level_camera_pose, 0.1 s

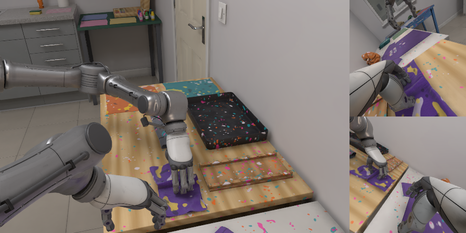R -107 493 446, -3 99 14, 97 0 22, 77, tips 11 4 134, 25 98 136, 6 98 135, -11 98 132. L -19 610 681, -1 100 -1, -22 1 98, 37, tips 14 -25 134, 25 -78 135, 7 -79 135, -11 -80 132. Base. Camera 1427, -2 49 87, 100 4 0
R473623362497599514597500522077t500500500i500500500m500500500r500500500 L495653420499600499478501598037t500500500i500500500m500500500r500500500 B500500500

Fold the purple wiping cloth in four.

R473623362497599513597500522077i500499500 L495654421498600499478501597039t500501500i500501500m500501500r500503500
